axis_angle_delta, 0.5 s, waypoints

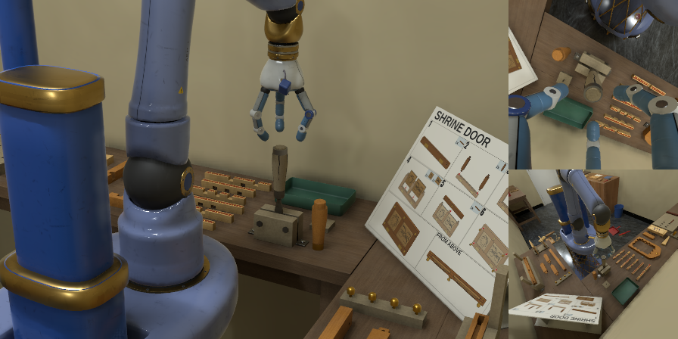R 421 -36 242, -1 0 -100, 0 100 0, 61, tips 0 -43 147, 32 18 147, -31 18 147. Base. Camera -808 -655 723, 81 45 -38, 49 -87 1

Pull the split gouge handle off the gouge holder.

position: 0.0 0.0 -5.6; rotation: -0.47 -0.88 0.02 0.5; gripper: 4.4; thumb: 0.0 1.0 -0.1; index: -0.6 -0.3 -0.1; middle: 0.5 -0.3 -0.1
base: 0.0 0.0 0.0
